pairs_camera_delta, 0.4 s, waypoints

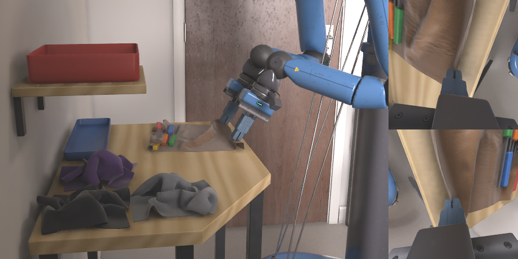R 95 -30 1514, -50 85 17, -86 -45 -24, 2. L 118 17 1346, -50 85 17, 86 45 24, 2. Base. Camera 402, 0 -96 -27

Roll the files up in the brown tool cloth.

R: position x=+1 y=-15 z=-3 rotation rx=-0.1 ry=+0.1 rz=-0.4 grip=+31 | L: position x=+1 y=-15 z=-4 rotation rx=+0.0 ry=+0.1 rz=-0.4 grip=+28 | base forward=+0 left=+0 turn_left=+0.0
